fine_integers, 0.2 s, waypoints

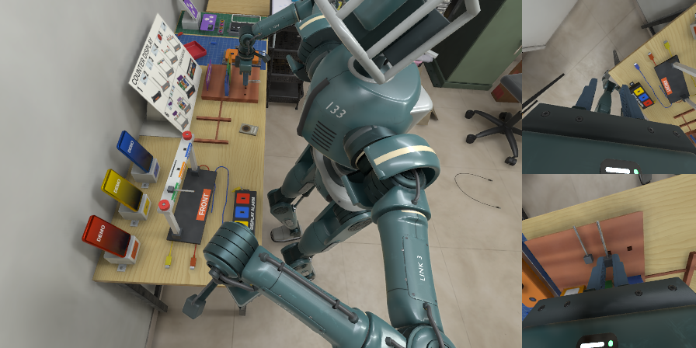R 177 -562 40, 1 0 -100, 27 96 0, 14. L 392 325 294, -1 2 -100, 37 -93 -2, 42. Base. Camera 409 456 906, -18 -51 -84, -97 24 6
17674,-56203,4042,4244,31055,45,1358,39169,32468,29420,-30672,-5869,160,4176,0,0,0

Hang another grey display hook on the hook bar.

17882,-55657,8342,4261,31080,34,0,39150,32487,29450,-30676,-5870,158,4176,-13,-9,0
